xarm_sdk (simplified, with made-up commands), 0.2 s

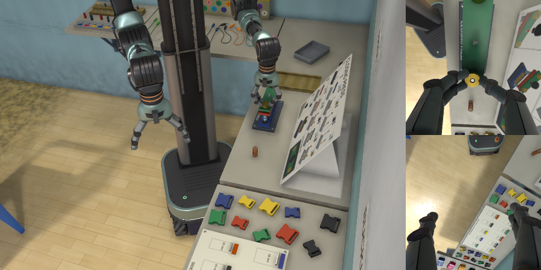R 619 -170 323, 0 0 -100, 0 100 0, 126, tips 0 -75 146, 12 74 147, -12 74 147. L 299 239 121, 0 0 -100, 49 87 0, 17, tips 0 18 145, 12 -16 146, -12 -17 146. Base. Camera 1468 -152 1102, -73 9 -68, 19 98 -8
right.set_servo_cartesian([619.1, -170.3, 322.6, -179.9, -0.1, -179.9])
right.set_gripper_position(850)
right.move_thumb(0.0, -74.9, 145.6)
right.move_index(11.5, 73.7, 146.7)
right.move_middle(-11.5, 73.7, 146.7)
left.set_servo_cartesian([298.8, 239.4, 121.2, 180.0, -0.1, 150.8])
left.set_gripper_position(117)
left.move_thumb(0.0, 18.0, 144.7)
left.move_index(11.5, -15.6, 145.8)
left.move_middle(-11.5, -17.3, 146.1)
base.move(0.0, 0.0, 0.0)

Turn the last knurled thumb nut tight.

right.set_servo_cartesian([619.5, -170.5, 322.3, -179.9, -0.1, -179.9])
right.move_index(11.5, 73.6, 146.8)
right.move_middle(-11.5, 73.6, 146.8)
left.set_servo_cartesian([300.1, 238.6, 121.4, 180.0, -0.1, 123.3])
left.set_gripper_position(19)
left.move_thumb(0.0, -1.2, 136.2)
left.move_index(11.5, -1.6, 139.8)
left.move_middle(-11.5, -2.3, 139.9)
base.move(0.1, 0.1, 0.0)
